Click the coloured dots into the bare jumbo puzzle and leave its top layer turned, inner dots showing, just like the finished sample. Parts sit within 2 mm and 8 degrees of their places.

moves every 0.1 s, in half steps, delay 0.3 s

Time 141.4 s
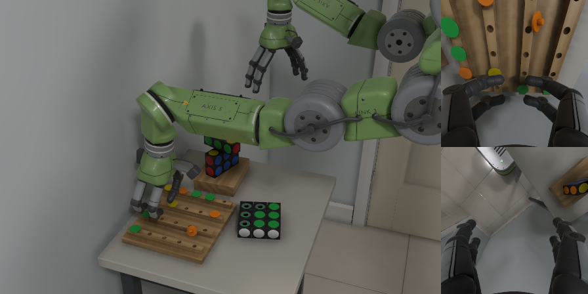C532 R533640559500600500413500451126t518426647i518574647m482574647r482426647e597599523 L460675475488599506462501407030t518523631i518477631m482477631r482523630e539603439

L498510499
hold
hold
hold
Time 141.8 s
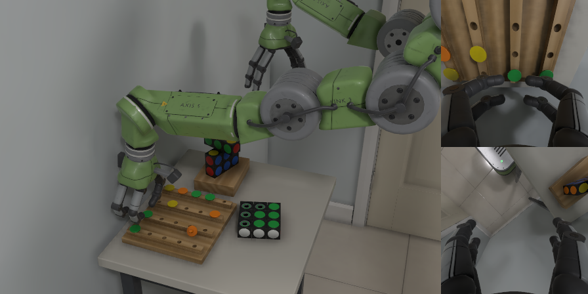C532 R533640559500600500413500451126t518426647i518574647m482574647r482426647e598599523 L452678475487599505462500407030t518523631i518477631m482477631r482523630e530598442

L502504501t500495500i500506500m500505500r500495500
L501508503t500490500i500510500r500490500
Lt500494500i500505500m500505500r500495500
Li500505500m500505500r500495500
L504502500t500504499i500501499m500505500r500497500
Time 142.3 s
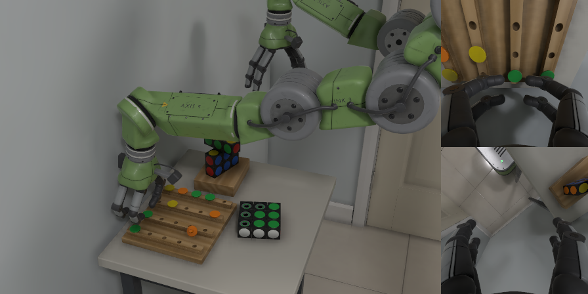C532 R533640559500600500413500451126t518426647i518574647m482574647r482426647e597599523 L452678475487599505462500407029t518522631i518478631m482478630r482522630e530599442

Lt500502499i500502499m500501499r500499499
L503500499t500499499i500504498m500502498r500497498
Lt500497499i500505498m500503498r500496498
Lt500496499i500506498m500504498r500495498
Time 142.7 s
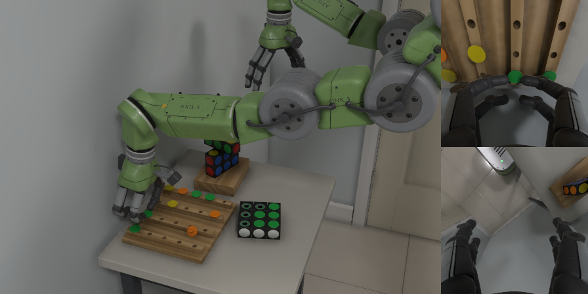C532 R533640559500600500413500451126t518426647i518574647m482574647r482426647e597599523 L452679475487599505462500407018t518518631i518484631m482484631r482515631e529599442

Lt500496499
Lt500495498i500507498m500503499r500497499
hold
Li500507497
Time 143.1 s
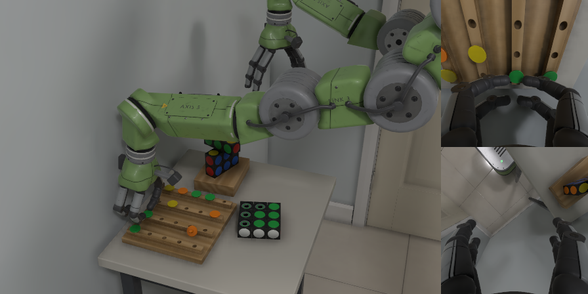C532 R533640559500600500413500451126t518426647i518574647m482574647r482426647e597599523 L452679475487599505462500407017t518519630i518486630m482487629r482511629e529599443

L503498497
L503486497
L505468498
L507442499t500496498i500506497m500500501
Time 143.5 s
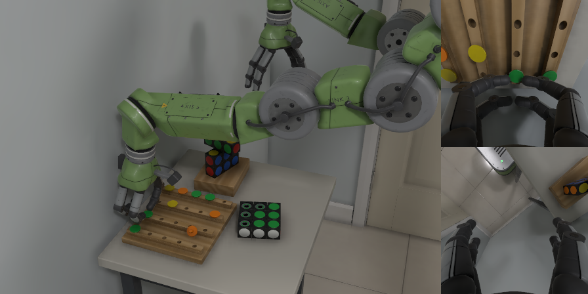C532 R533640559500600500413500451126t518426647i518574647m482574647r482426647e597599523 L452679475487599505462500407016t518518630i518486631m482490628r482508628e529599443

L515424500t500498499i500504498m500498502r500502502
L534414502t500497499i500505498m500498501r500502501
L555412505t500497498i500505497m500499500r500501500
L574418506t500496498i500506497m500501499r500499499e559504487
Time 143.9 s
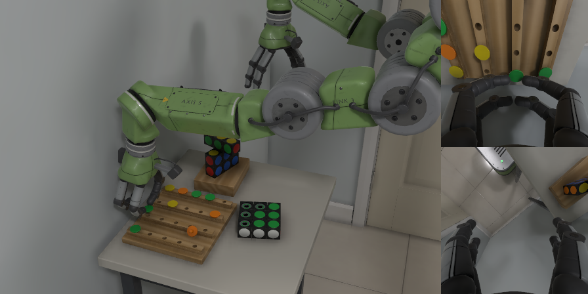C532 R532640559500600500413500451126t518426647i518574647m482574647r482426647e597599523 L453673475487599505462500407016t518518631i518486631m482490628r482508628e531598442

L587430507m500502499r500498499
L592452505
L592472505i500507497
L592492505
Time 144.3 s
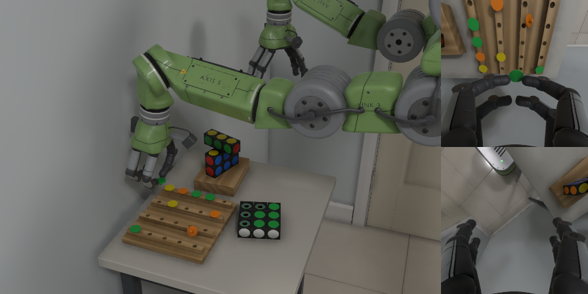C532 R533640559500600500413500451126t518426647i518574647m482574647r482426647e597599523 L463656476486599505462500407016t518518631i518486631m482489628r482510628e541597440

L593508508
L593528508
L593546508
L592560505
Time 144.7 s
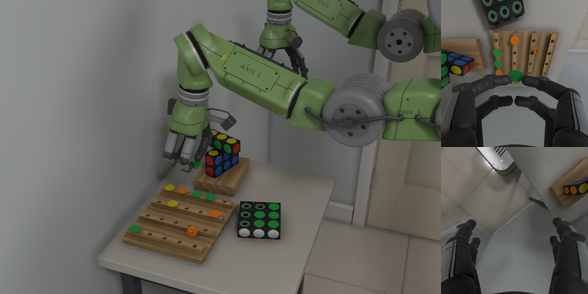C532 R533640559500600500413500451126t518426647i518574647m482574647r482426647e597599523 L482649478486599505462500407016t518518631i518486631m482490628r482508628e556599436

L591568504t500497498i500505498m500498501r500502501
L575568504i500503498m500497501r500503501
L558560503
L537550502
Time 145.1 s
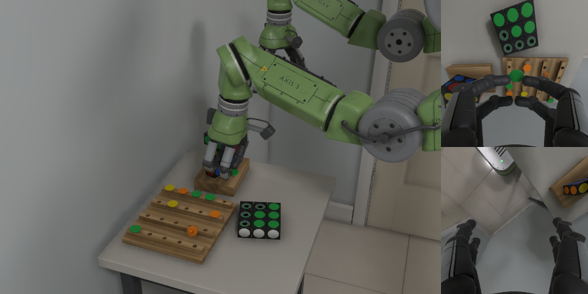C532 R533640559500600500413500451126t518426647i518574647m482574647r482426647e597599523 L501658480486599505462500407016t518518631i518486631m482490628r482508628e570603430

L517538501t500498499
L507526499
L503514499
L501506498
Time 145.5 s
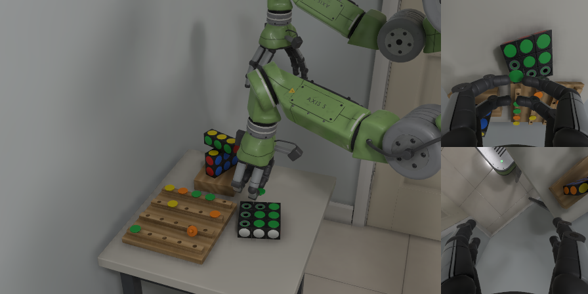C532 R533640559500600500413500451126t518426647i518574647m482574647r482426647e597599523 L513670481487599505462500407016t518518630i518486631m482488629r482511629e578608425

hold
hold
hold
L497502501
